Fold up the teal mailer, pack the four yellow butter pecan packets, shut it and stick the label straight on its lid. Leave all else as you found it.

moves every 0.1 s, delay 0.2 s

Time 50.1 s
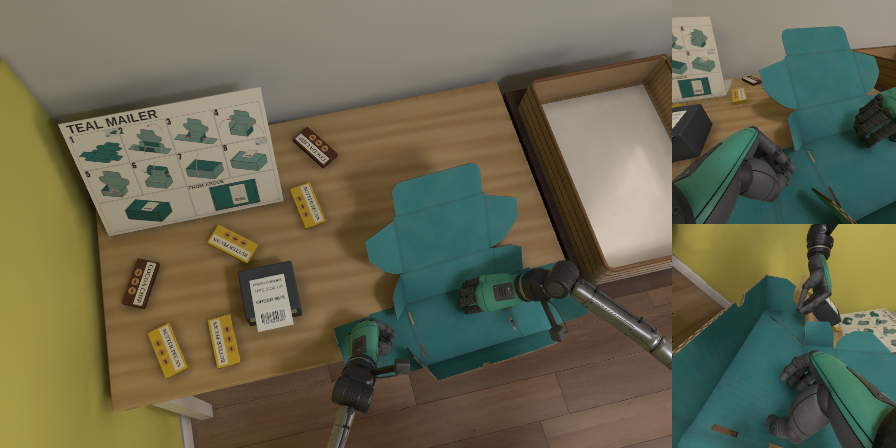C568 R585825334496599514401498485050t515514624i521579625m504579625r488580622l472582609e672773279 L531819314551584517528503404000t512456622i523449626m503445626r488449622l472447609e491766201

L498500480519518518500t500523501i500483500m501483500r500480500l500484500
L498499480520517518500t501515500i499486499r501487499
L498500481519517518500t501506500i498492498r500493500l501493499
L498500481518517517500i498496499e509502471
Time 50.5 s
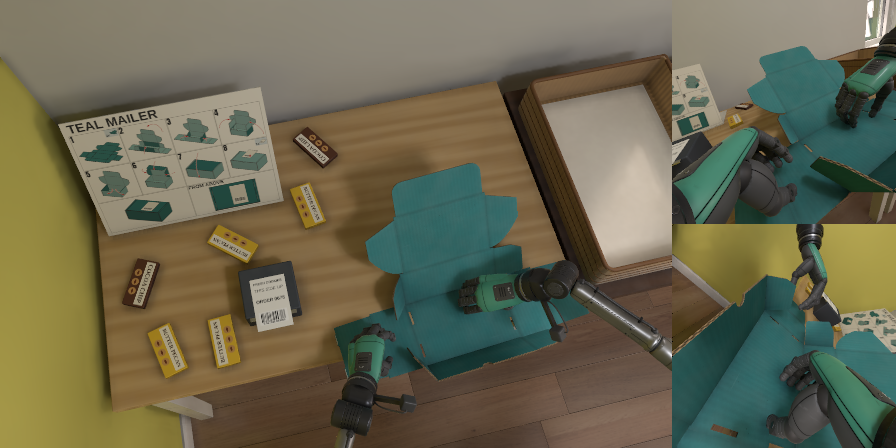C568 R585825334496599514401498485050t515514624i521579625m504579625r488580622l472582609e672773279 L530818306535589529501530405037t513480623i524429627m504427626r488428622l472428610e494768189

L498500483517517516500r500499500e518519470
L497500483518516516500e529536468
L499500482518517517500t501499501i499501499e537543469
L499501481519518518500e541542474
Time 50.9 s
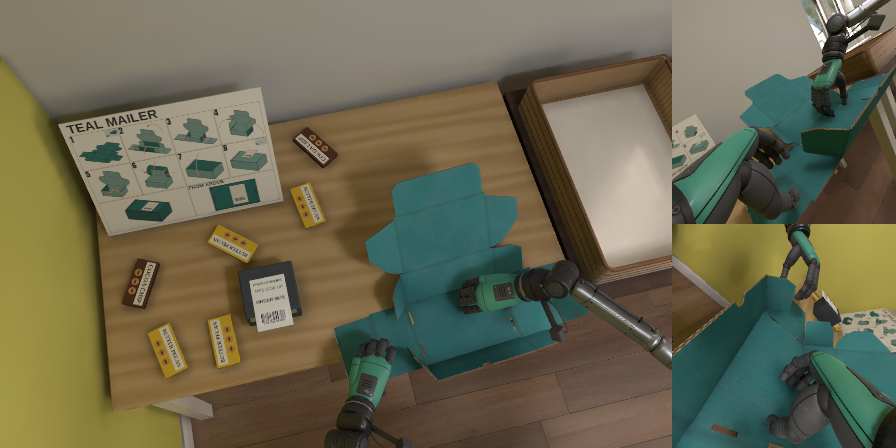C568 R585825334496599514401498485050t515514624i521579625m504579625r488580622l472582609e672773279 L529817298523587544472549418042t514482623i522425626m504425626r488425622l472423609e501775176

L498500482520518518500e541537480
L497501481520518518500
L496502481519518518500
L496504482518518518500
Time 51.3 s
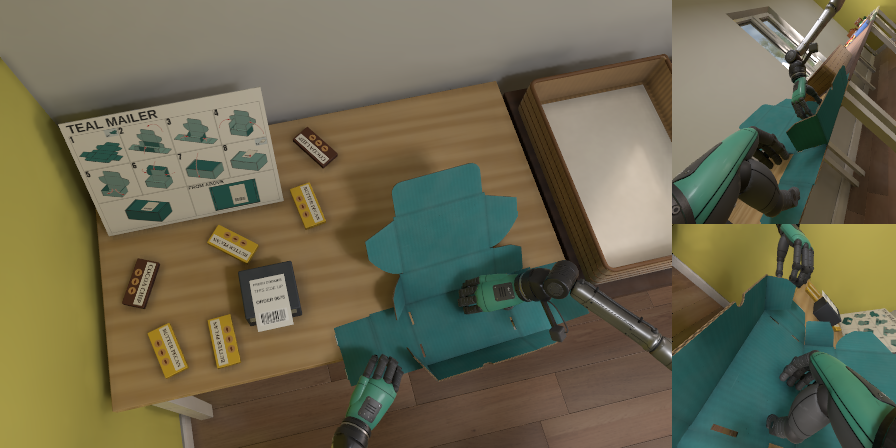C568 R585825334496599514401498485050t515514624i521579625m504579625r488580622l472582609e672773279 L528817290515577562442558442040t515481624i521426625m504425626r488425622l472423609e517790167

L496509485517517517500
Rt506509500 L495519492514514514500
L494534504508508508500
L493539515503503504500e498512520
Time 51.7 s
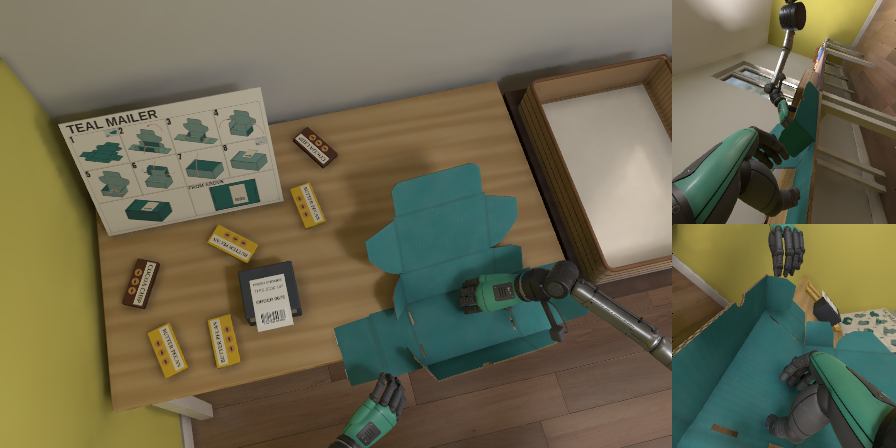C568 R585825334496599514401498485050t515514624i521579625m504579625r488580622l472582609e672773279 L527819284514564576420552471040t515481624i521426625m504425626r488425622l472423609e526796166

Ri501496500 L492527524
L492508527
L493493524499500500500
L496482518
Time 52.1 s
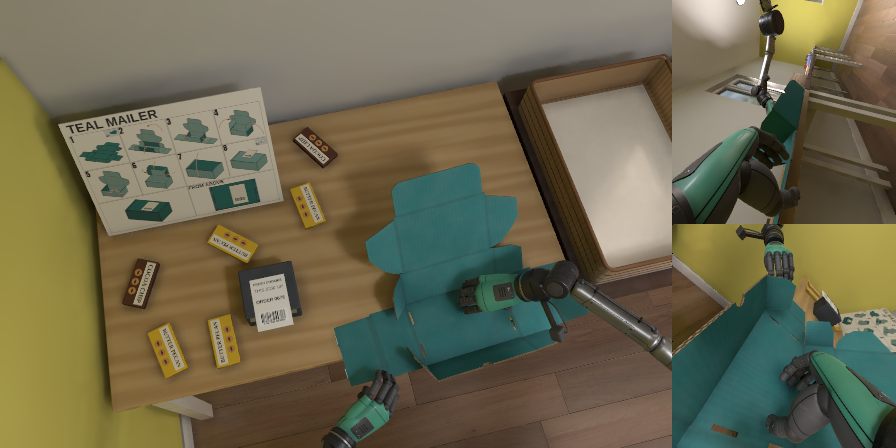C568 R585825334496599514401498486050t515514625i521579625m504579625r488580622l472582609e672773279 L524829292514562578417550475040t515481624i521426625m504425626r488425622l472423609e524801175

L501470512
L506463509
Ri500497500 L511461507e486488498
L515463508
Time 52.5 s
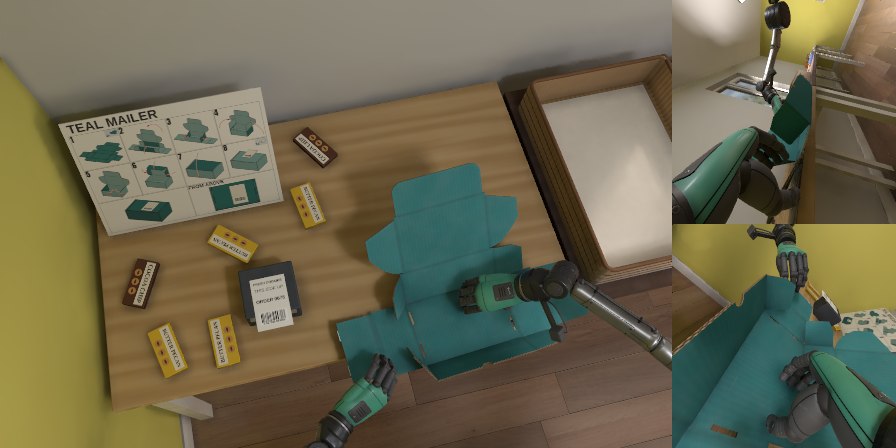C568 R585825334496599514401498486050t515514625i521579625m504579625r488580622l472582609e672773279 L524819297514562577417550475040t516481624i521426625m504425626r488425622l472423609e520799177

L519464509t499499500
L522467510
Ri500497500 L526470510
L529474511
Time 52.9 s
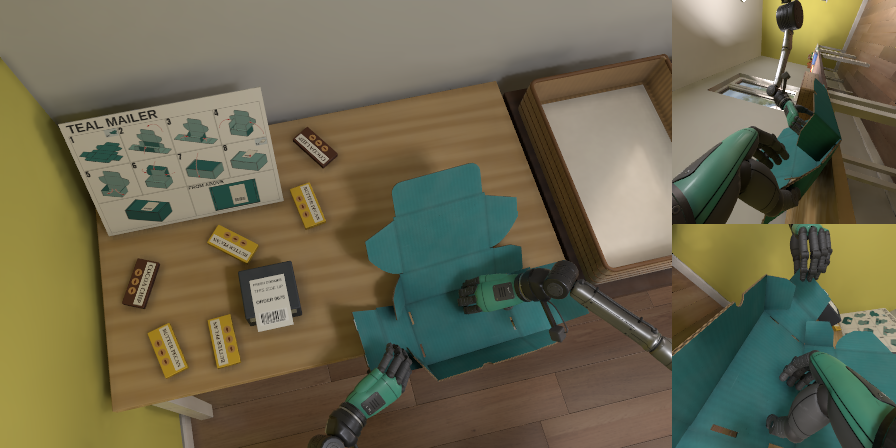C568 R585825334496599514401498486050t515514625i521579625m504579625r488580622l472582609e672773279 L531804300514562577417550475041t516482625i521426625m504425626r488425622l472423609e514795178

L533478513t499498499e484488511
L538482514e481485514
L547487515t499497499
L546491513t499497500
